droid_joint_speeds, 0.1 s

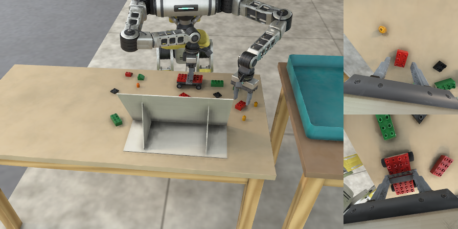R joints 82 11 -96 117 -100 87 26, 281 22 67, 0 0 -100, 99 -17 0, 63. L joints 89 47 -104 92 -91 75 2, 477 241 46, 0 -1 -100, -69 -73 1, 56. Torso joints 302. Base. Camera 1615 -70 948, -76 -1 -65, 1 100 -3

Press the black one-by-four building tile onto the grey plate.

[-0.05, -0.06, -0.05, -0.11, -0.06, -0.05, -0.04, 0.52, 0.00, 0.00, 0.00, 0.00, 0.00, 0.00, 0.00, 0.49, 0.000, 0.000, 0.000, 0.00]
